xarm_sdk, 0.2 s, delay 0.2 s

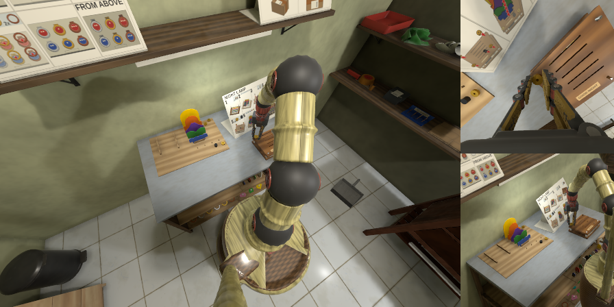R 507 -302 90, 0 0 -100, -69 -73 0, 24. Base. Camera 37 154 870, 46 -26 -85, -49 -87 0
arm.set_servo_cartesian([506.7, -301.5, 89.6, -179.9, -0.2, -43.2])
arm.set_gripper_position(152)
base.move(0.0, 0.0, 0.0)

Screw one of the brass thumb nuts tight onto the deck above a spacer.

arm.set_servo_cartesian([506.8, -301.6, 84.3, -179.9, -0.3, -43.2])
arm.set_gripper_position(3)
